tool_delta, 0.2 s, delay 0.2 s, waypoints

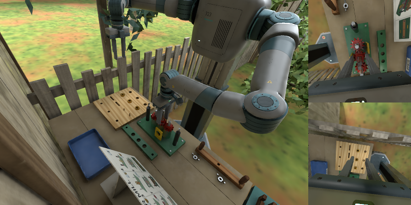R -183 388 862, 0 100 0, 73 0 68, 45. L 96 578 525, 0 100 0, -74 0 -67, 46. Base. Camera 683, 6 66 75, 100 -9 0

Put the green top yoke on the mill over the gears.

R500500500500500500500 L500500487500500500499 B501500500
